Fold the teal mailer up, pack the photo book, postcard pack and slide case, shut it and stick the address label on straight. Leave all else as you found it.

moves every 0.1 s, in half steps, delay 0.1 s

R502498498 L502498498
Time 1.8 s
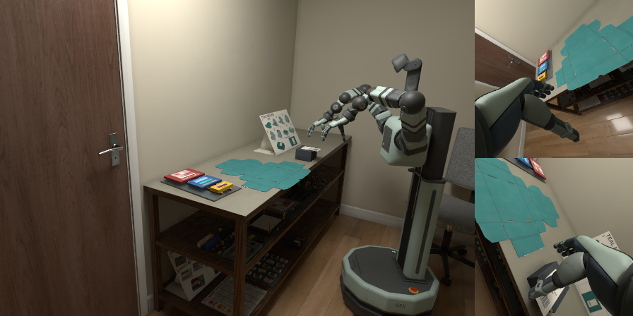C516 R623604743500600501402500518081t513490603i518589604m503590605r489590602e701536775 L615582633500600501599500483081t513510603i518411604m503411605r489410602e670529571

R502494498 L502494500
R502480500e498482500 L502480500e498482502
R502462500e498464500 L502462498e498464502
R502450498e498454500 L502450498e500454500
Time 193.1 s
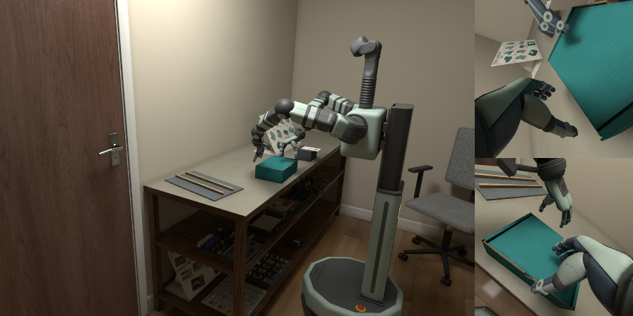C516 R571618688495595469412511547072t512497605i518581605m503582606r488578603e630544741 L526623692476596511458500409076t513505604i518416605m503417605r489416602e551542608

R513470560516468504500t500501500i500499500m500500499r501501500e568502542 L521462435499454485500t500498500i500502500m500502500
R518488576520462502500t500503500i500497500e577520548 L526474420500444482500t500496501r500501500
R521496581520460502500t500511501i500493501m500497500r500499500 L530476414500444482500t500498500m500502500
R520498583520460504500t500501500i500499500m500499500 L532480413500444484500t500496500i500501500r500502500
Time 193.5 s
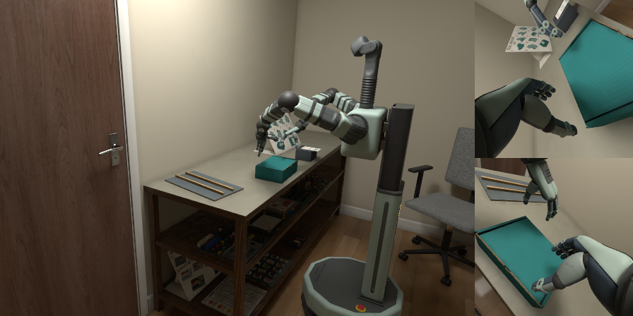C516 R574610699499598478405506531068t513499605i518579605m503582605r489581602e644542748 L530614680482598506485503401072t513503604i518418605m503418605r489417602e552533594

R522498585520460504500t500508500i500496500m500496500r500499500 L529482416500444484500t500489501i500506501m500503500r500503500
R528498586520460502500t500495499i500504499m500499500 L523484427498444483500t500499500i500502500m500502500r500502500
R533500588520464504500t500496499i500502499m500498500r500498500 L518488438498446483500t500496500i500503500m500502500r500502500e513494454
R540502587518480512500t500495499 L514492446499458487500t499500500i499500500e512500458
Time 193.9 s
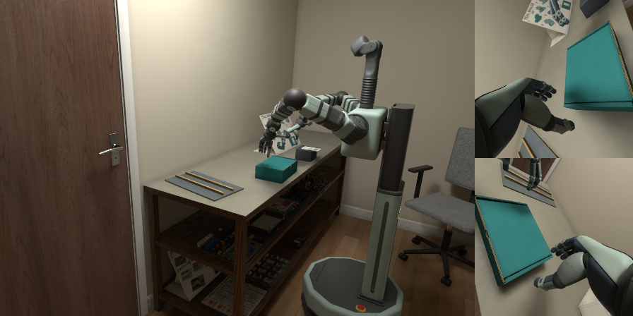C516 R578610718501600492400501502058t513506605i518575606m503579605r489580602e661547755 L536610662493600501526503404062t513496605i518422606m503421605r489420602e555529577

R548504585516498520500t500500499i500498500m500498500 L514492446500472492500t500503500i500498500m500499500r500499500e514500456
R557506583512514527500t500504500i500497500r500498500 L512492445501486496500t500506500i500496500m500497501r500498500
R566506581509524531500t501514500i500491501m500496500r500497500 L512494445500492500500i500498499m500498500r500499500
R571506584509528533500t500502500i500498500m500497500 L510496447498494500500t500505500i500497500m500496500r500497500
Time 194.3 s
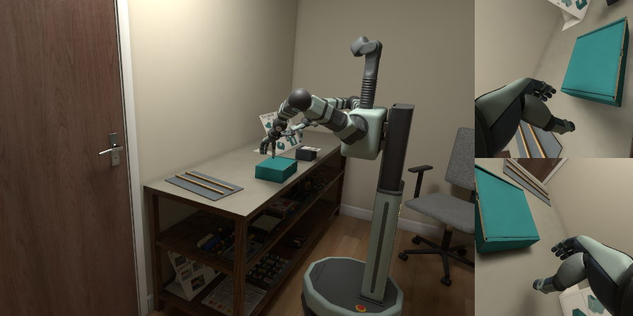C516 R587611737488599503401488497061t513503604i518576605m503577605r489578602e684554756 L539608651500600501548501412066t513499605i517420606m503420605r489419602e559529567

R571508586509526533500t500501500i500499500m500499500 L508498446498496500500t500504500i500497500
R572510590507526534500i500501500r500497500 L505500450500496500500t500504500i500496500m500496500r500496500
R572508588507528534500t499500500i500498500m500498500r500498500 L503502451500494500500
R572508588509528533500t500503500i500498500m500499500r500496500e582526438 L501500457500494500500t500503499i500498500m500497500r500497500
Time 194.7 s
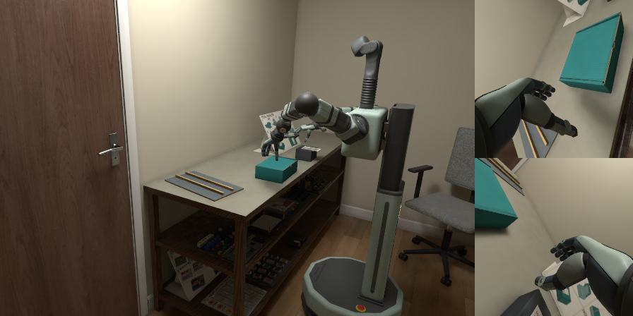C516 R600612753469594511406467513054t513507604i518573605m503575605r489575602e711566747 L541608641500600500551500414075t513505605i517417606m503417605r489417602e563532555

R572508588509528533500t501513499i500493500m500496500r500496500e564518445 L503500460500494500500i500498500
R572508590509528535500t500502500i500498500m500498500r500497500e545518455 L501502461500494500500t500503499i500498499m500497500r500497500
R570508588509526535500t500501500i500497500m500495500r500496500 L502502464t500501500m500499500r500498500
R572508588509526533500m500496500 L502500464498496500500t500503499i500497499m500497500r500497500
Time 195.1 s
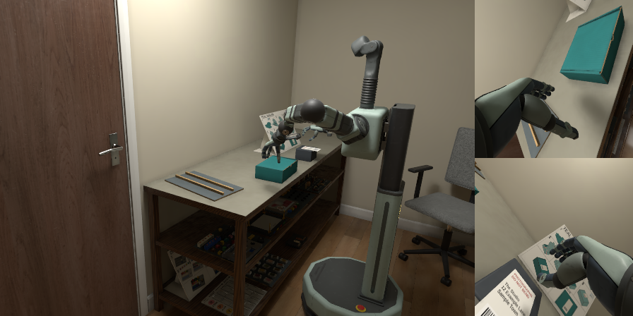C516 R616614775448582526424442530043t513515604i518568605m503572605r489571602e726571735 L541609631500600501555501416081t513508604i518414605m503414605r489413603e567537546

R566508581509526531500r500498500 L502500464498494500500
R542506550506518520500t500499500 L501500476
R514500518502506509500
hold
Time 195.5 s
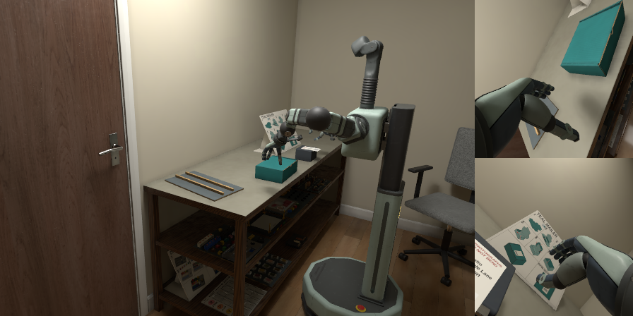C516 R629616792439568540443427537044t513512604i518567605m503568605r489568602e729575731 L542609625500600500557500418081t513510603i518412604m503411605r489410602e570543540

R498498498
hold
hold
hold
hold
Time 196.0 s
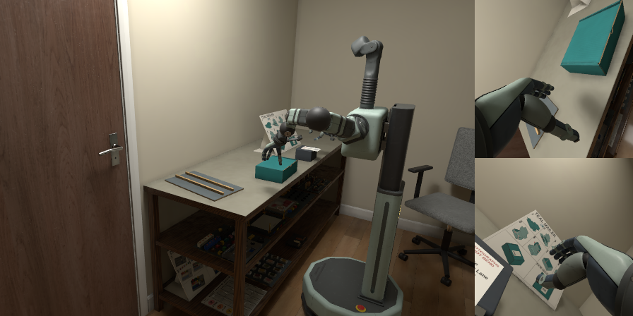C516 R629615792438568540444426537044t513511604i518567605m503568605r489568602e729576731 L541609625500600500557500418081t512511603i518411604m503411605r489410602e570543540

hold
R498496500
hold
hold
hold
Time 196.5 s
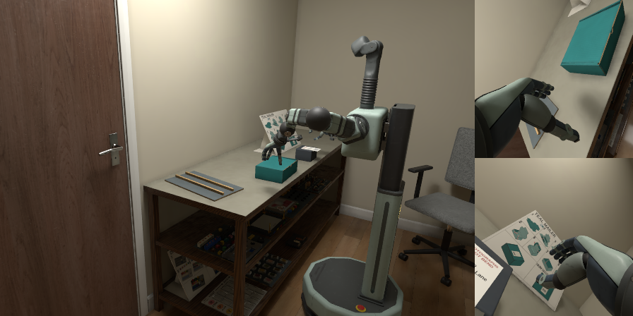C516 R628615792438568540444426537044t513511604i518567605m503568605r489568602e728576731 L541609625500600500557500418081t512511603i518411604m503411605r489410602e570543540

B497502500
B488509501
B475517502
B464525503
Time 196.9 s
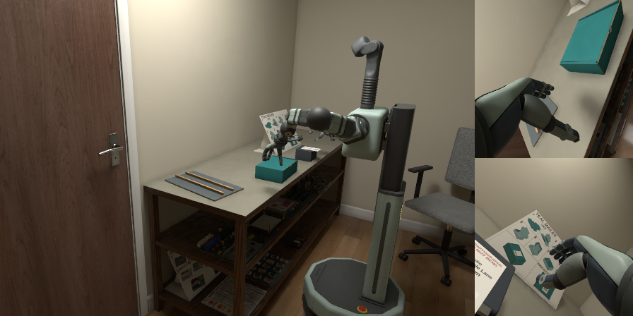C516 R629616791438568540443427538044t513511604i518567605m503568605r489568602e729576729 L542609624501600499557499418081t512511603i518411604m503411605r489410602e571543538

B456531504
B453533504
B454532504
B461527503
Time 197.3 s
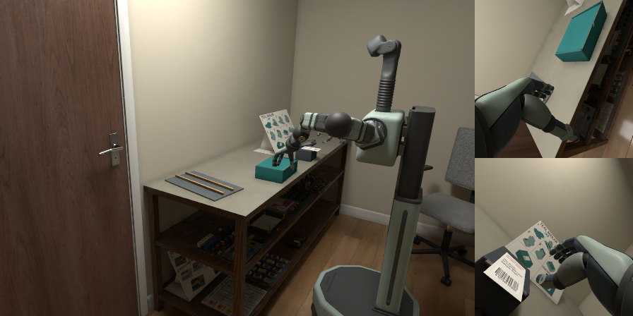C516 R638614767438567540443426536044t513511604i518567605m503568605r489568602e738576710 L553609599500600500558500419081t512511603i518411604m503411605r489410602e582543518

B471520502
B484511501
hold
hold
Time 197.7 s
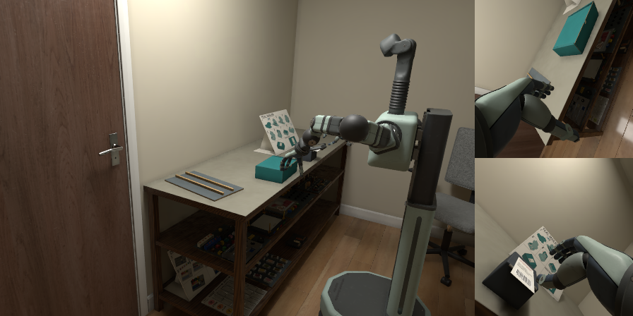C516 R643614755437567539443426536044t513511604i518567605m503568605r489568602e743576697 L559609586500600500559500419081t512511603i518411604m503411605r489410602e589543503

hold
hold
hold
hold
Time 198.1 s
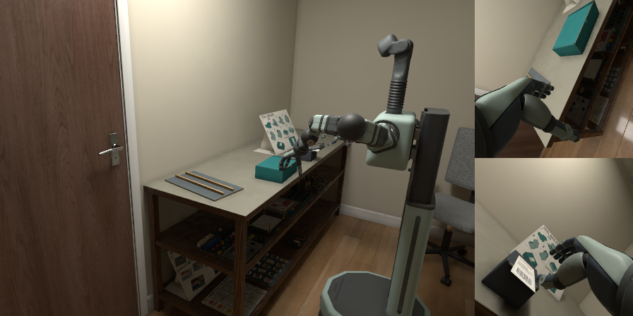C516 R642615757438568539443426536044t513511604i518567605m503568605r489568602e743576698 L558609588501600500559499419081t512511603i518411604m503411605r489410602e588543504

hold
hold
R502532502
R501564506502500502500
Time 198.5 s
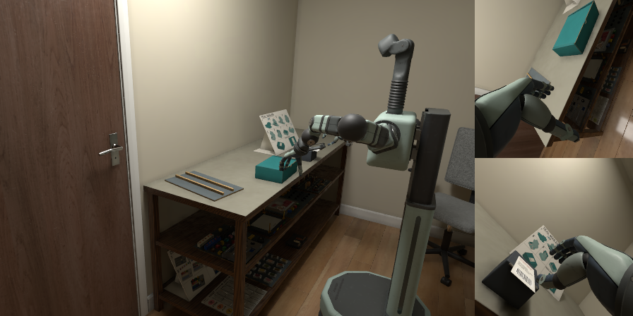C516 R642616756437568539443426536044t513511604i518567605m503568605r489568602e743576697 L558609588500600500559500419081t512511603i518411604m503411605r489410602e589543504

R489570512
R476560515t500501500m500499500r500499500
R467540517
R467524519t500502500i500498500m500498500r500498500
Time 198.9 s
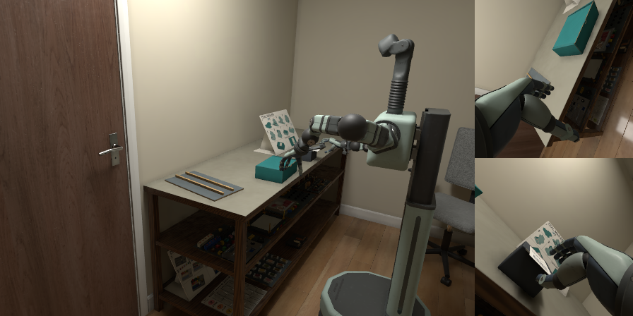C516 R640628759437567539444426536044t513511604i518567605m503568605r489568602e735578705 L558609587500600500559500419081t512511603i518411604m503411605r489410602e589543503

R467514517t500503500m500499500
R470508514t500507500i500495500m500498500
R482502508t500501500i500499500m500499500
Rt500499500
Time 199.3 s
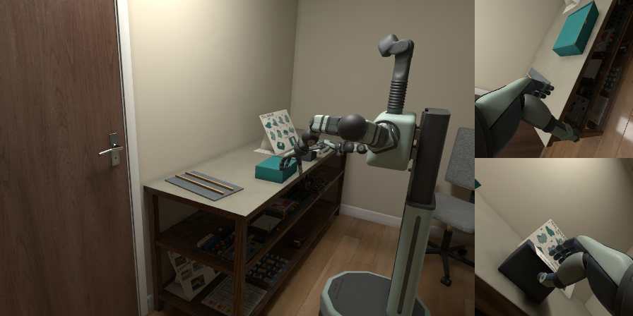C516 R632632764437567540444425536037t513516604i518564605m503566605r490566602e728583708 L558609587500600500559500419081t512511603i518411604m503411605r489410602e589543503

R500500498
Rt500501500i500498500m500498500r500498500
Rt500504500i500496500m500495500r500495500
Rt500502500i500498500m500499500
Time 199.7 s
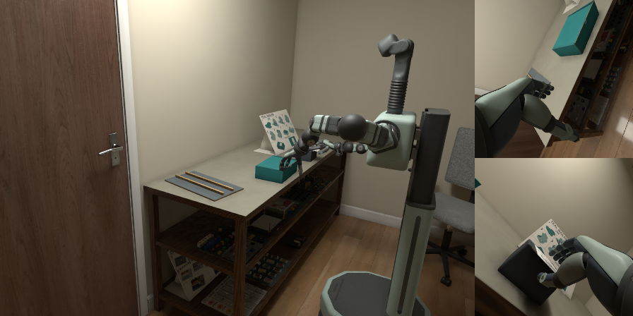C516 R632632764437567540443426536039t513514604i518565605m503565605r490566602e728584708 L558609587500600500559500419081t512511603i518411604m503411605r489410602e589543503

Rt500506499i500496499m500498499
Rt500502500i500499500m500498500
Rt500502500i500498500m500498500
Rt500499500m500500501r500498500
Rt500503500i500496500m500497500r500495500
Rt500504500i500496500m500495500r500495500
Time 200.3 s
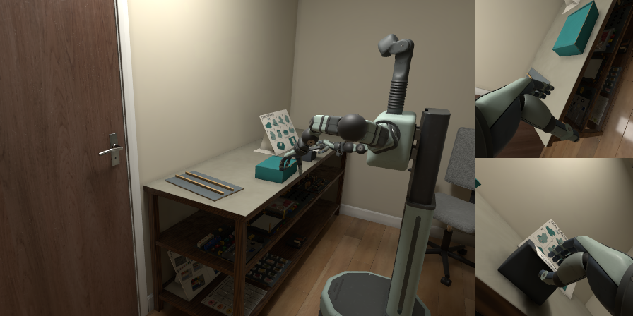C516 R632632764437567540443426536029t513519604i518560605m503561605r490561602e728584708 L558609587500600500559500419081t512511603i518411604m503411605r489410602e589543503

Ri500496500
Rt500501500i500499500m500499500
Rt500505499i500496499m500499499
Rt500501500i500498500m500497500r500498500
Rt500503500i500496500m500496500r500495500
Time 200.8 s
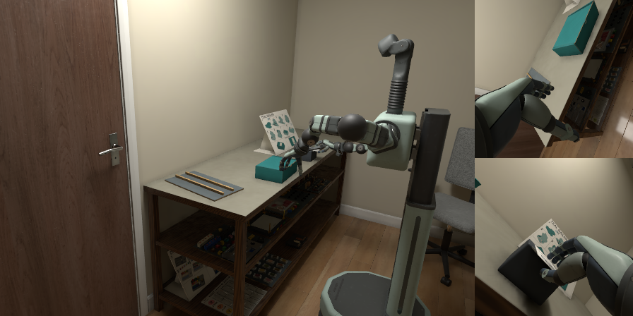C516 R632632764437567540443426536019t513524604i518554605m503557605r490556602e728584708 L558609587500600500559500419081t512511603i518411604m503411605r489410602e589543503

Rt499502501i500497501m500496501
Rt500503500i500497500m500496500
Rt500499500i500499500m500499500
Rt500505499i500496499m500498499
Rt500501500i500498500m500499500r500499500
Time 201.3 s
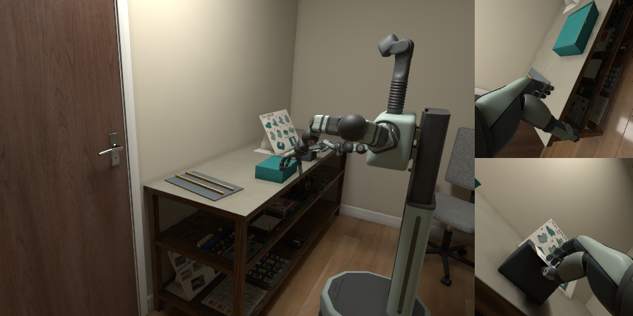C516 R632632764437567540443426536013t513526604i518551605m503552605r490551602e728584708 L558609587500600500559500419081t512511603i518411604m503411605r489410602e589543503

Rt500504500i500495500m500495500r500495500
Rt500503500i500496500
Ri500495500m500495500r500495500
Rt500499500i500499500m500499500r500494500
Rt500504499i500497499m500499499
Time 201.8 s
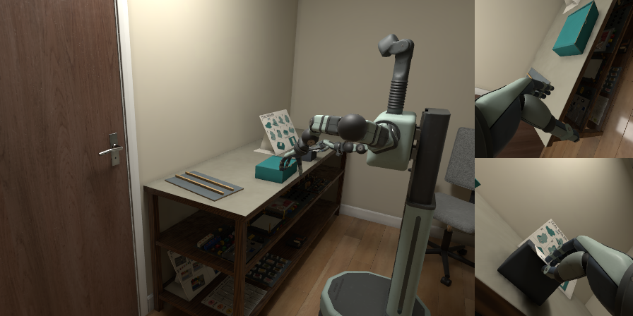C516 R632632764437567540444426536006t513529604i518547606m503548606r490546602e728584708 L558609587500600500559500419081t512511603i518411604m503411605r489410602e589543503

Rt501509497i500495497m500498498
Rt501511497i499494498r500497499
Ri499495498m500498499r501496498
Rt501510497
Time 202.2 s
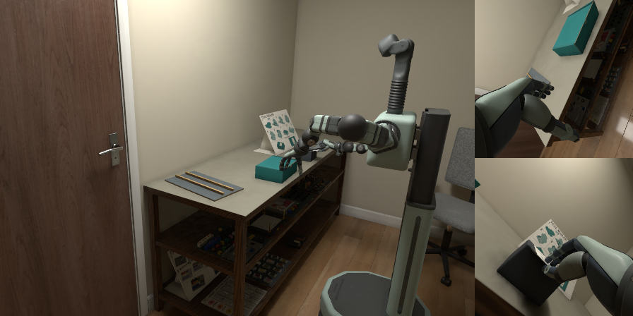C516 R632632764437567540444425535004t513529604i518545605m503546604r489544603e728584708 L558609587500600500559500419081t512511603i518411604m503411605r489410602e589543503

Ri500495498m500498500r501495498
hold
hold
R502494498500500500500
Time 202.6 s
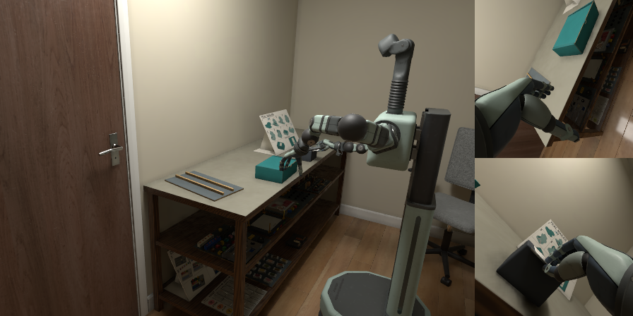C516 R632631764437566540444425535002t513531604i517544605m503546604r489544603e728584708 L558609587500600500559500419081t512511603i518411604m503411605r489410602e589543504

R502486498500500502500
R502480498501500504500t501507498i500494498m500497499
R504472499503500505500
R506450499503500505500r501496498e507468504
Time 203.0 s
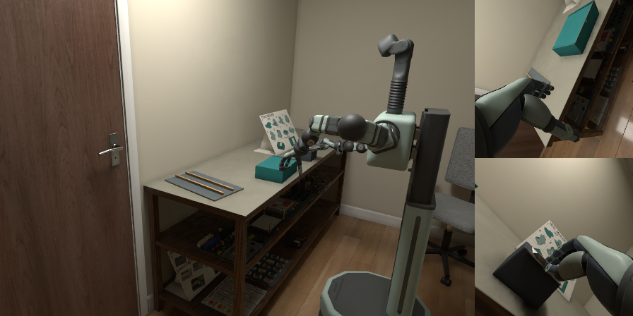C516 R632629764436565541445424535000t513533603i518544605m503545604r489543603e728582709 L558609588501600500559499419081t512511603i518411604m503411605r489410602e589543503

R504428499505500507500t500507498e519466496
R503420497505500507500i499495498e530480484
R503420497505500507500r500499500e534496477
R499420496505500507500i499494498e528504478
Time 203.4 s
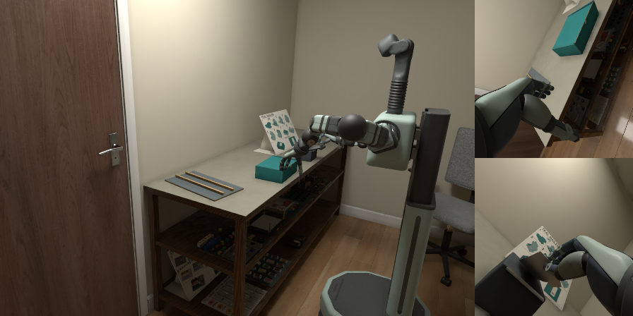C516 R632617764433562542448421533000t513534603i518543605m503543604r490540601e732577708 L558609587501600500559500419081t512511603i518411604m503411605r489410602e589543503

R489428485505500507500m501499500
R467452464
R443478442m500498500
R426492428502498500500
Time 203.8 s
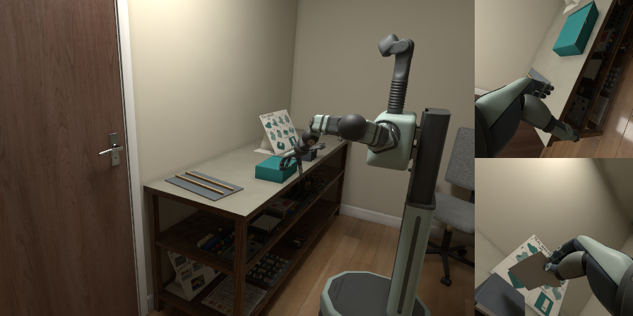C516 R629603760431558543451418531000t513534604i518543605m504543604r490541602e735577705 L558609587500600500559500419081t512511603i518411604m503411605r489410602e589543503

R421496423
R423496423500498500500
R425496424500498500500e377432562
R425498424500498500500t500508498i499494498m501498499e362442549
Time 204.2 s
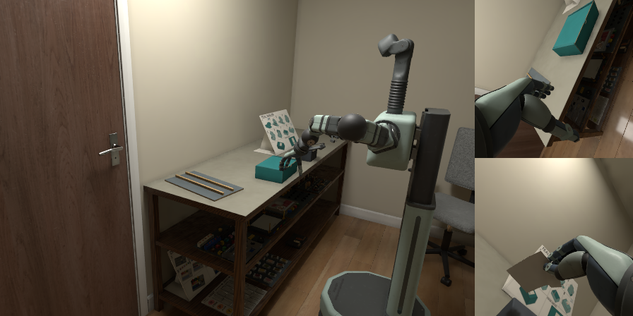C516 R615602747430557543451418530000t513534604i518543605m503543604r490540602e721568715 L558609587500600500559500419081t512511603i518411604m503411605r489410602e589543504

R424502421500498500500e359468534
R424498421
R424498421500498500500t500508497i500492497m500497498e382512504
R425498422e400534496
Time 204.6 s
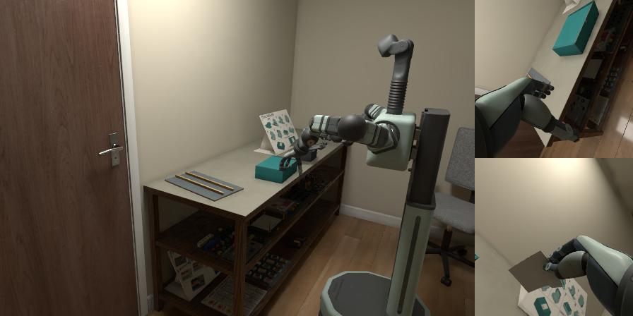C516 R596603728430557542450418529000t513534604i517543605m504543604r490540602e693560722 L558609587500600500559500419081t512511603i518411604m503411605r489410602e589543503

R425498424502498500500e412550490
R425498424e422556482
R423496423500498500500e423560476
R425496424500498502500e425560469
